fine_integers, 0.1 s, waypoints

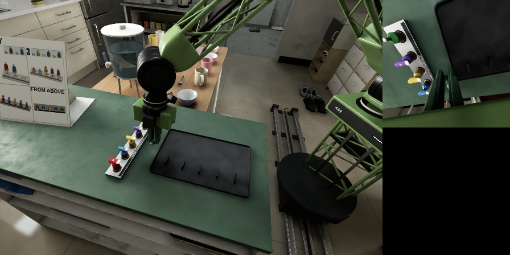R 1042 27 56, 11 5 -99, -86 50 -7, 10. Base. Camera 1033 429 497, -19 -70 -69, -97 23 4
104234,2740,5582,-15073,26149,-215,995,0,0,0

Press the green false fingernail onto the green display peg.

105859,-2216,6205,-22436,20552,-2923,0,-9,-21,-5
